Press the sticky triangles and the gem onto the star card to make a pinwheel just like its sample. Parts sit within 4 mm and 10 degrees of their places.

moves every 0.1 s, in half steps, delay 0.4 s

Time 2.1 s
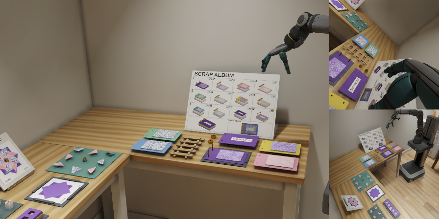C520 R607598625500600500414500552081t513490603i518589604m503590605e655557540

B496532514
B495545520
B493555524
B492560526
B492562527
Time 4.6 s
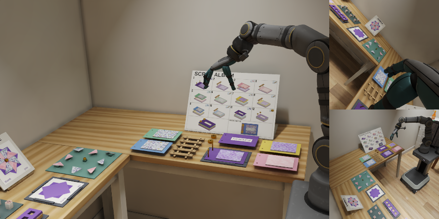C520 R542598579500600500408500538081t513490603i518589604m503590605e602557503

B575499499
B576499499
B575500500
B574500500
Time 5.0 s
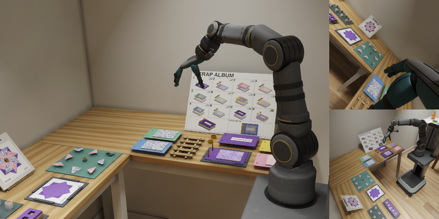C520 R515598591500600500408500538081t513490603i518589604m503590605e576557514

B572499499
B569499499
R500500502 B565499500
B561500500
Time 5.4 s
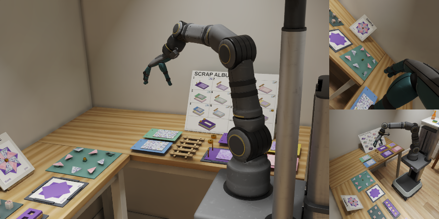C520 R486598604500600500408500539081t513490603i518589604m503590605e547557527

B557500500
B552500499
B546499499
B540499500
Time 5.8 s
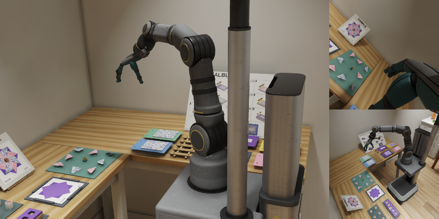C520 R460598615500600500408500539081t513490603i518589604m503590605e520557538

B533500500
B526500500
B519500500
B512500500
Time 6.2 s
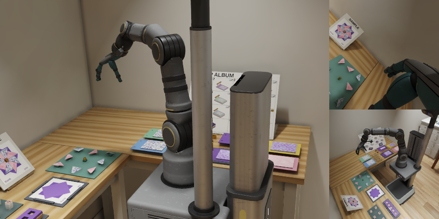C520 R439598624500600500408500539081t513490603i518589604m503590605e500557547

hold
hold
hold
hold
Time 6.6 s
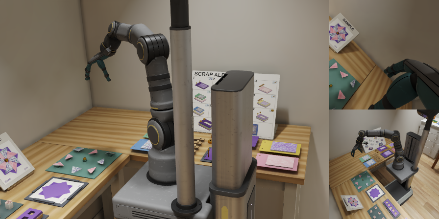C520 R429598629500600500408500539081t513490603i518589604m503590605e489557551

hold
hold
Ri499500500m500493500
Ri497500500m500474495
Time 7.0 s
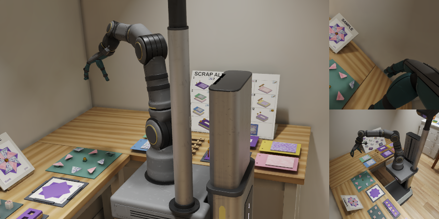C520 R428598629500600500408500539081t513490603i518589604m503590605e488557552

Ri496500500m501455478
Ri496500500m502457461
Rm500475465
Rm500492482
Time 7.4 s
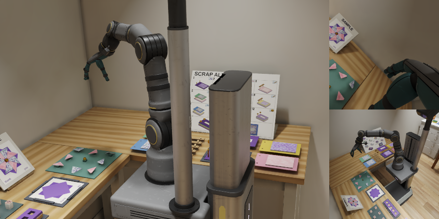C520 R428598629500600500408500539081t513490603i517589604m503585605e488557552

Rm501498494
Rm501499496
hold
R499508502m500500498
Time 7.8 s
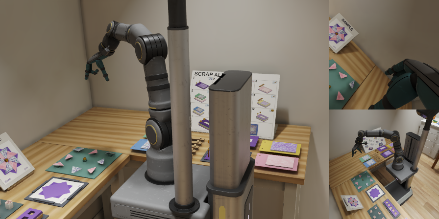C520 R428598629500600500408500539060t513490603i513588604m505537567e488557552

R497528503499498496500
R495558505498498492500
R493588506495496489500e493506522
R494618501495494487500e495508530
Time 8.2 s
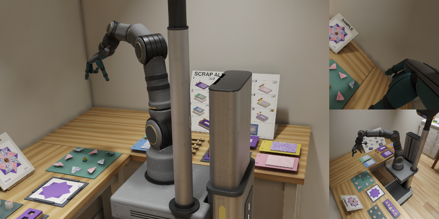C520 R428598629500600500408500539060t513489603i513588604m505536563e488557552

R499638494493490487500e500510537
R502654481493486487500e504512542
R505660468491484490500e509514547
R503656452492482492500e518516549
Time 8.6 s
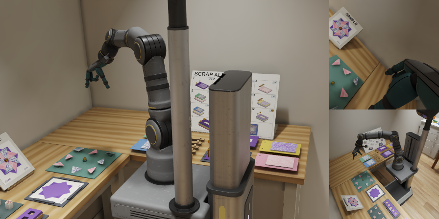C520 R427609629505600499407505537060t513489603i513588604m505536562e487557553

R502642438493480497500e528516549
R497620427497476503500e537516545
R494592421498476509500e544516539
R490566422501476512500e548516532
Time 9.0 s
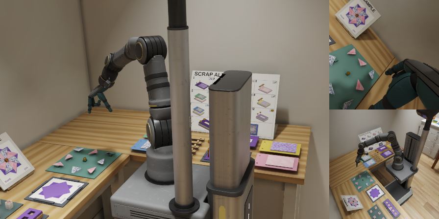C520 R428636626512599494405513529060t513489603i513588604m505536562e487559561

R485542427504480516500e549514526
R485524436506482517500e548512520
R486510448508484515500e542510513
R489502461507488513500e535510508
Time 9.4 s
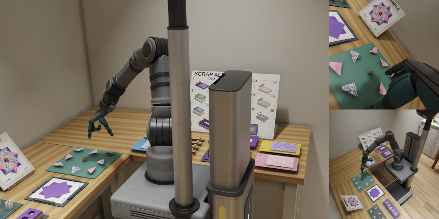C520 R428657613512599494402512516060t513489603i513588604m505536562e493562569

R491498478504492509500
R495498489
hold
hold
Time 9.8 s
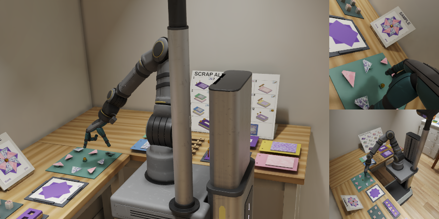C520 R425661603503600499400503505060t513489603i513588604m505536562e501564572

hold
R500504502500510500500t500504501i500496501
R501508504500522500500t500508501i500490497
R503516505500536500500t500511496i500488491
R504522509500542498500t500513490i500490488
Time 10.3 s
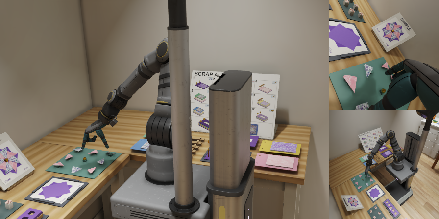C520 R424661600500600500400500503060t513489603i513588604m505536562e504565573

R507528511500546498500t500512487i500491489
R507534513500546500500t500509490i500497494
R509536514502546500500t500504495i500497497
R509538514502546500500t500502498i500502500
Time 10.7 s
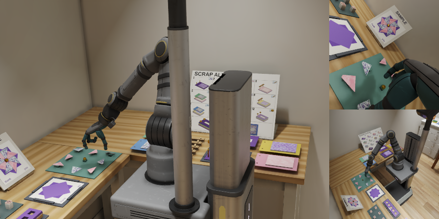C520 R425662601500600500401500517043t513500603i513574600m505536562e503564571

R507538513502546500500t500505499i501493499m500500499
R507538511500546500500t500501500i500499500m500501500
R506534509500546500500m500501500
R506530507500546498500t500499500m500500501
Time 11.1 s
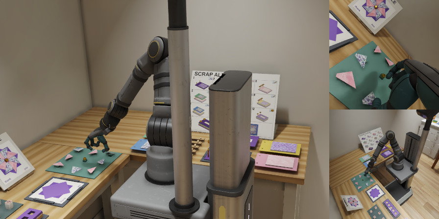C520 R426668603500600500410500543029t513510591i513568592m505536562e497563570

R503522505500542498500
R502516501500536498500
R500508502500524500500
R500504500
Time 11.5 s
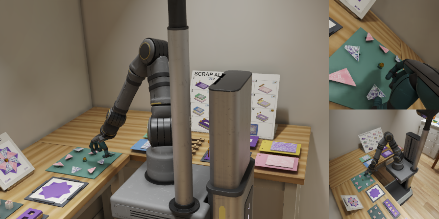C520 R427675605500600500425500567027t513512591i513567592m505537562e490564570

hold
hold
R498510500502500500500e502510518
R498520499502502500500
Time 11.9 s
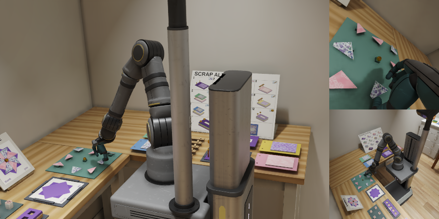C520 R428677606500600499440501580027t513512591i513567592m505537563e484564570

R498526499
R498522500
R498514500
hold
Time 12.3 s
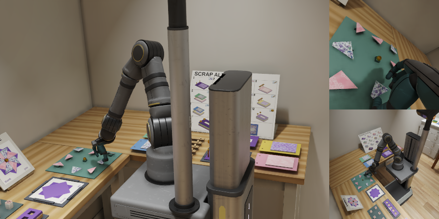C520 R428678605500600500441500581027t513512591i513567592m505537563e484565571

hold
hold
Rt500503500i500497500
Rt501505500i501495500
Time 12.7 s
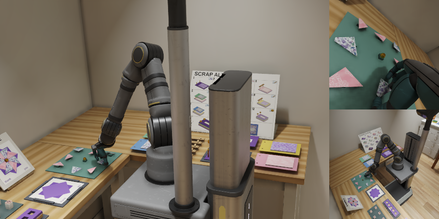C520 R427682605500600500442500581027t513512591i513567592m505537563e484568575

Ri501495500
Ri501495500
Ri500495500
Ri501495500
Rt499496500i500495500
Rt499500499i500498499m500500499
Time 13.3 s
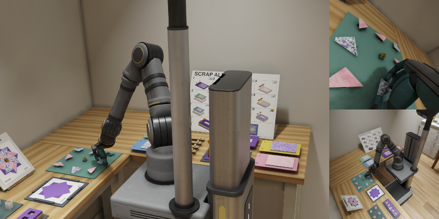C520 R427682605500600500441500581021t514516591i514563592m505537563e483568576

Rt500504499i500498499m500500497
Ri500499499
Rt501505499i501496499m500500497
Rm500500497
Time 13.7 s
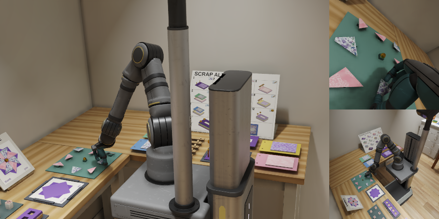C520 R427682605500600500441500581019t514515591i514558592m505537563e483568576

hold
Rm500500497
hold
hold
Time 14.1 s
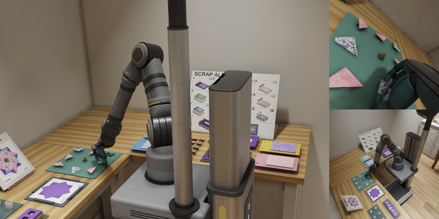C520 R427682605500600500441500581018t514517591i514559592m505537560e483568576

R500494500500496500500m500500498
R498486499500492500500
R489472488500488500500
R476462477500484500500
R457458455500484500500
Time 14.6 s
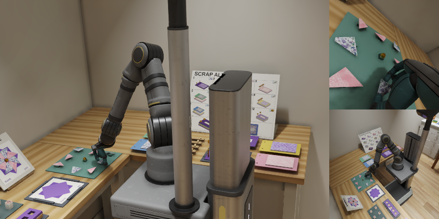C520 R427682605500600500441500581018t514517591i514559592m505537556e483568576

R440462438500482500500
R424470419498482500500
R413480407498482500500e464498476
R407492400498484500500e457510493
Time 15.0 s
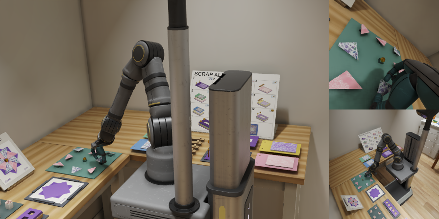C520 R426678604500600501436500577018t515517591i514559592m505537555e484565571

R405502399500484500500
R407510400500482500500
R410518406500482500500
R421526418498482500500
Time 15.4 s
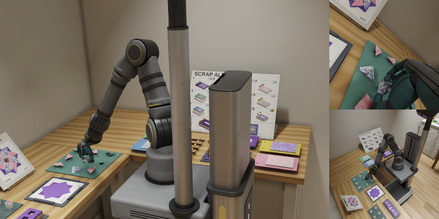C520 R414672591500600500429500570018t515517591i514559592m505537555e479562564

R436532435500484500500
R457532455500486500500
R475530473500488502500
R489520488499492502500
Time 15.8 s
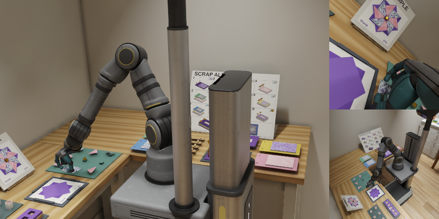C520 R397674574500600500422500562018t515517591i514559592m505537555e469567565

R495510497
R498502500
hold
hold
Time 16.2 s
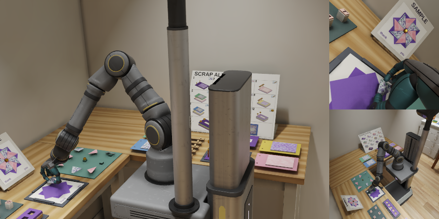C520 R388679564501600500417500555018t515517591i514559592m505537555e461573567

R500506502498502500500
R500514502496506501500
R500516502e493516516
R500514500e493514514
R500508500
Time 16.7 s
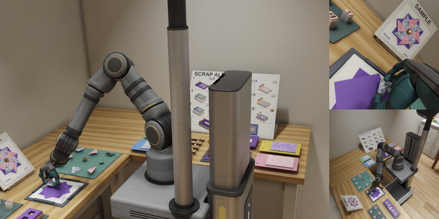C520 R388681563500600500416500554018t515517591i514559592m505537555e460574568

R500504500
hold
hold
Rt500502500i500497499
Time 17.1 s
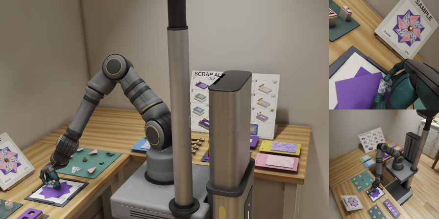C520 R388683564499600498417501556018t515517591i514559592m505537555e459576570

Rt499500500i500499500
Rt500499500i500501500
Rt500498500i500502500
Rt500497500i500503500
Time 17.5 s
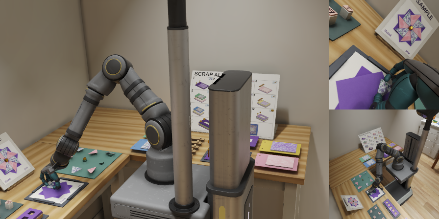C520 R388684563499600498417500556018t515517591i514559592m505537555e458576570

Rt500496500i500504500
Rt498495500i499508500m500500503
Rt499497499i499508499m500500505
Ri498507499m500500505
Rm500500505
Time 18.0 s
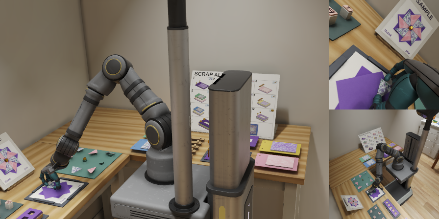C520 R388684563499600498417500556022t514515591i514561592m505537555e458576570

R500496502500500498500i500499500
R500490502499500494500t499502500
R510486498496500491500t500504500i501495500m500500498
R526486490495500487500t500501500i500499500m500500501
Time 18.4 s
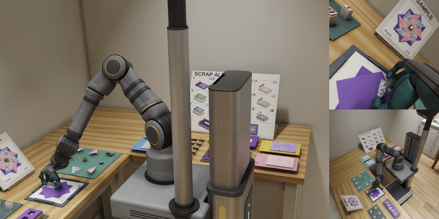C520 R388684563499600498417500556029t513511590i513570591m505537559e458576570

R532492486495500489500t500499500i500499500m500500501
R524500490
R510510498
R502518501t500499500
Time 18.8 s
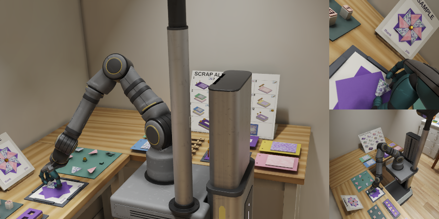C520 R389682563503600497417504556025t513514590i513567591m505537561e459575569

R500518502
hold
Ri499502502
hold
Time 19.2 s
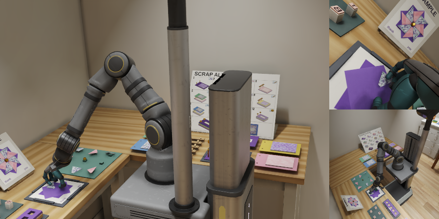C520 R393683562507600495417508556027t513512590i513567591m505537562e460573568

hold
R501496504500504498500i499502503
R501482512500510498500i499503503
R499468533500514500500i499503503
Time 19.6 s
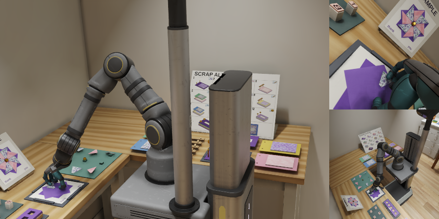C520 R392683562506600496417507556027t513512590i514566589m505537562e460574568

R497458556500516502500
R495456585501518504500i500499499
R495462610503520503500
R496470626503520503500
R498478632502518501500
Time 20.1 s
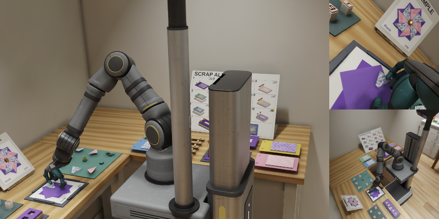C520 R392681564506600496420508559028t513512590i513568592m505537562e461573567

R498486634502518501500e515518540
R499494636502518501500
R498502634505520503500
R499508630505520503500
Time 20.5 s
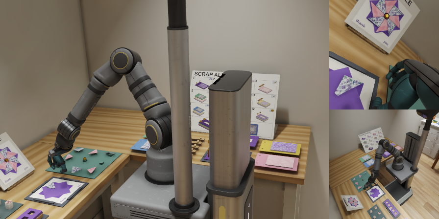C520 R392674581504600496427505568027t513512590i513567591m505537562e466570569

R499514613505518503500
R499516595503518503500
R499520568503516503500
R500522543502514501500
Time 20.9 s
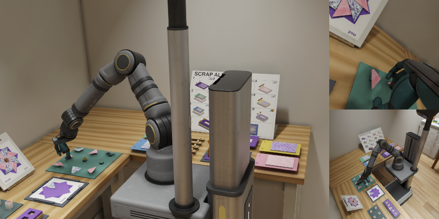C520 R391673604502600497435504576027t513512590i513567591m505537562e468574576

R499516521502510501500
R500508508
hold
hold
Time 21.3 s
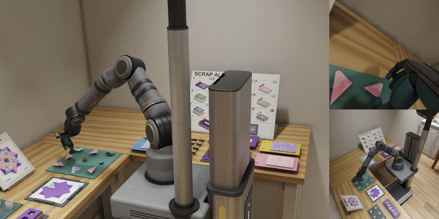C520 R391675622501600499444501583027t513512590i513567591m505537562e467580582

hold
R500510500502498500500
R500520498
R500526498
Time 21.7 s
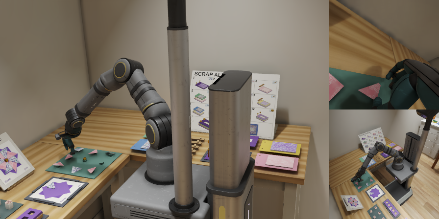C520 R391678624500600500447500585027t513512590i513567591m505537562e465582583

R500522498
R500514500
hold
hold
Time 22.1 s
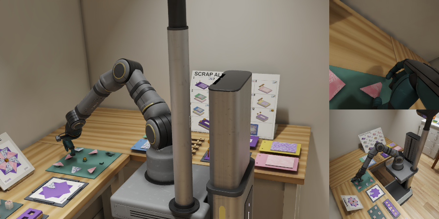C520 R391680624500600500447500585027t513512590i513567591m505537562e465583583

hold
Rt500502500i500497500
Rt501504500i501495500
Rt501504500
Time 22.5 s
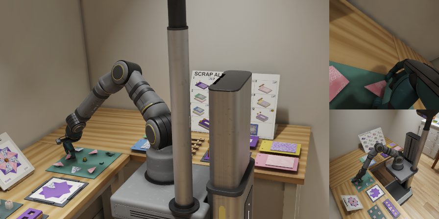C520 R391682624500600500447500585027t513512590i513567591m505537562e464584583

Rt501504500i501495500
Ri500495500
Rt500502500i500495500
Ri500498500
Rt499500499m500500499
R500500500t500501500i501498499m500500497
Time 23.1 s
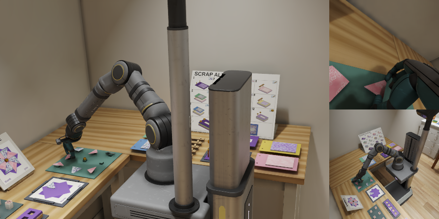C520 R391682624500600500447500585021t514516590i514562591m505537562e464584583

R500490498500490500500
R500480492500480500500t501504500i501495499m500500497
R503468479500468500500t500504499m500500497
R506462462500462500500
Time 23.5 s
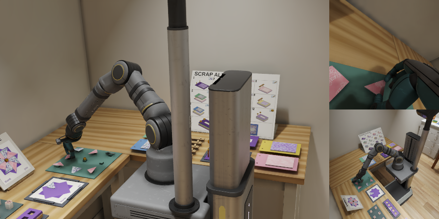C520 R391682624500600501447500585018t514517590i514559592m505537562e464584583

R508462439500458500500m500500497
R512466419500458500500
R513474405498456500500m500500498
R516482400498456499500e526464471
